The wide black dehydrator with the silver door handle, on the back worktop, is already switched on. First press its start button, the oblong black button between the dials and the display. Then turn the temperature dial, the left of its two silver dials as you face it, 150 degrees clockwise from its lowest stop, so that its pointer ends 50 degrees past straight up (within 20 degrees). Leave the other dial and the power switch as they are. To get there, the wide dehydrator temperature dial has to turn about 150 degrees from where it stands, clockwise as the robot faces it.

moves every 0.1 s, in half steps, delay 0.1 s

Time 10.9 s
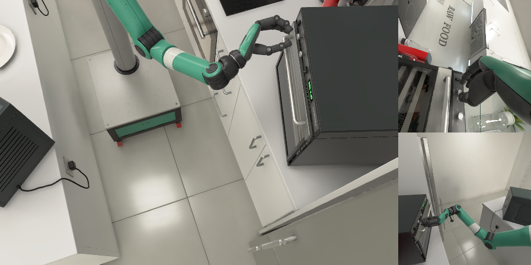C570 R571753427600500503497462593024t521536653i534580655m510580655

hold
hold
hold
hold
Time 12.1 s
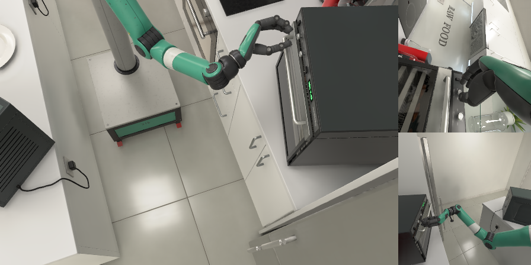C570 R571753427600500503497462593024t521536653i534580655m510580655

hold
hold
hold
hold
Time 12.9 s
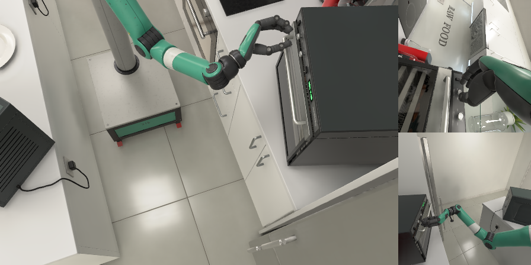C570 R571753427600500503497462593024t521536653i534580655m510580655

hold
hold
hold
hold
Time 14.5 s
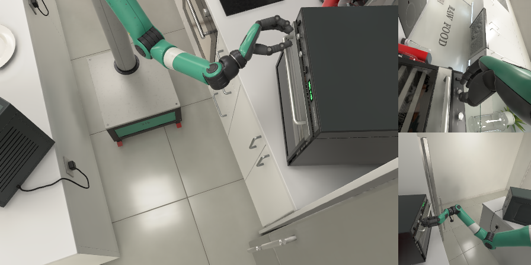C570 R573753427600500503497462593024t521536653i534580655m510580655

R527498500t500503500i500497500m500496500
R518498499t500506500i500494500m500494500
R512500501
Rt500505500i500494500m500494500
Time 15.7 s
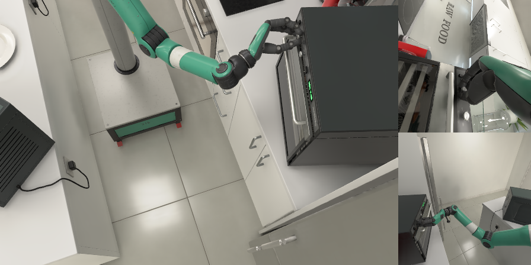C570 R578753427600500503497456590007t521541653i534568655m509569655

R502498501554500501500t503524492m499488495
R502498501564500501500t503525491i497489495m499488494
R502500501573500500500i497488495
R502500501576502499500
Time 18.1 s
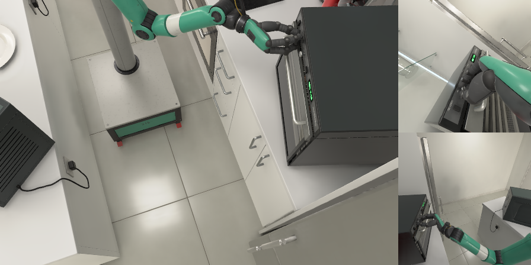C570 R578753427600500503503497400006t521543653i534569655m508569654

hold
Rt500512496i499493497m500494497
Rt500501500i500499500m500499500
R500500500t500499500i500501500m500501500
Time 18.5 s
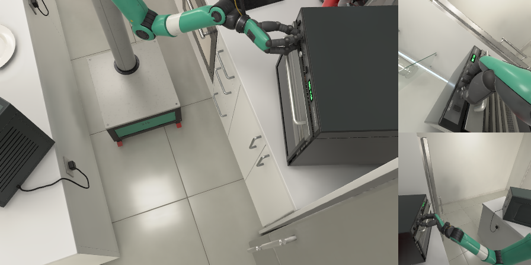C570 R578753427600500503503497400007t521542653i534569655m508570655

Rt500498500i499502500m500501500
Rt500498500i499502500m500502500
Rt500498500i499502500m500503500
Rt500493500i500510500m500510500
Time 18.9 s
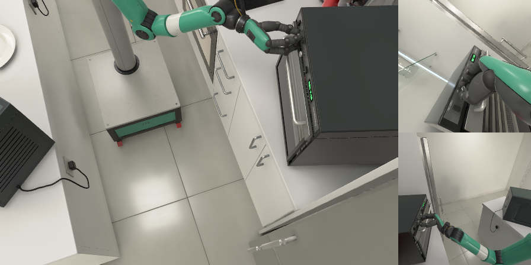C570 R578753427600500503503497400012t521540653i534572655m508572655

Rt500494500i500511499m500511499
Rt500497500i500508499m501507499
R500498500t500501500i500501500m501501500
R496498499
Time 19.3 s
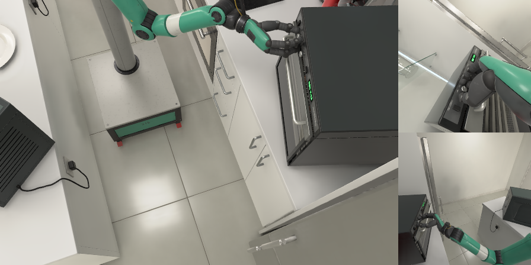C570 R578753427600500503503497400027t521535653i534582654m509582654

R490500500498502499500
R473500500t500493500i500506500m500506500
R454500501500502497500t500489500i500511500m500511500
R438500499498504496500
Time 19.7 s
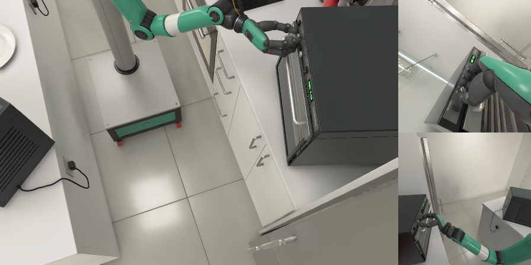C570 R572753427600499502502496400035t521530653i534586655m509586655

R433500500498504496500
R438500499500504497500
R451500498500504497500
R468500499500502497500
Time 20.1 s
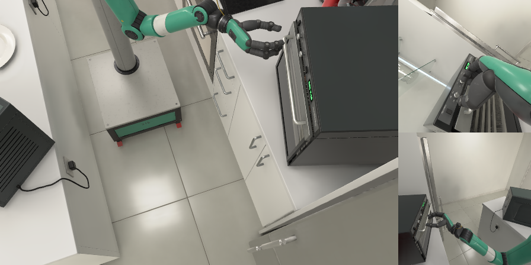C570 R560753427600497499499495400046t521525653i534591655m509591655

hold
hold
hold
hold
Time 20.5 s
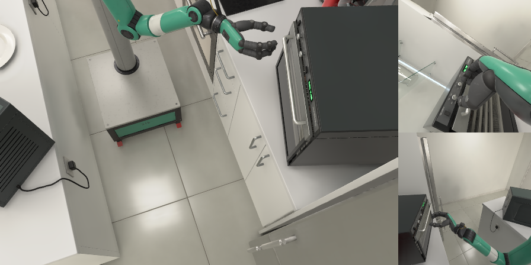C570 R557753427600496498498495400046t521525653i534591655m509591655

hold
hold
hold
hold
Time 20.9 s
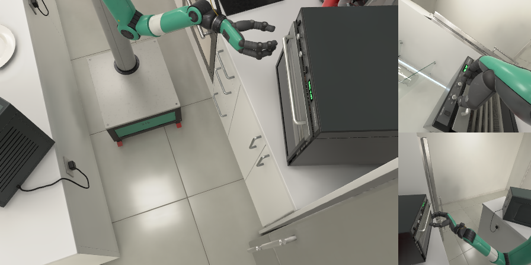C570 R557753427600496498498495400046t521525653i534591655m509591655

hold
hold
hold
hold
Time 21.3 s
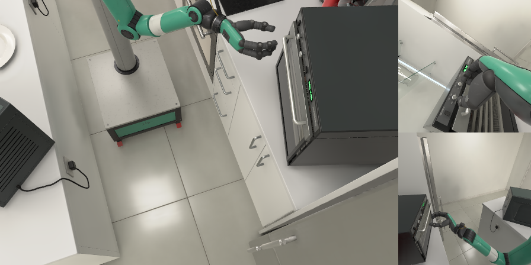C570 R557753427600496498498495400046t521525653i534591655m509591655

hold
hold
hold
hold
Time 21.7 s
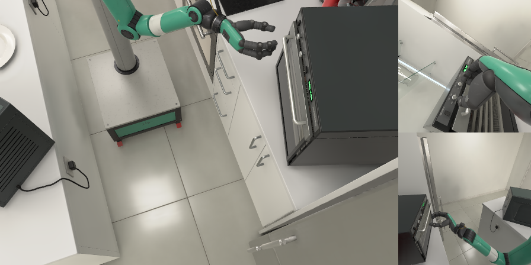C570 R557753427600496498498495400046t521525653i534591655m509591655

hold
hold
hold
hold
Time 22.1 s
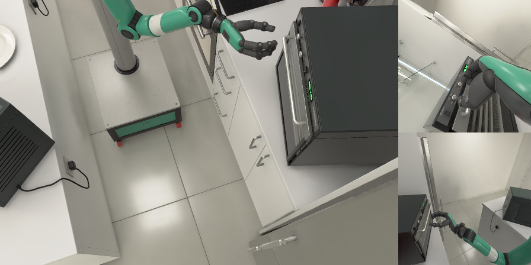C570 R557753427600496498498495400046t521525653i534591655m509591655

done
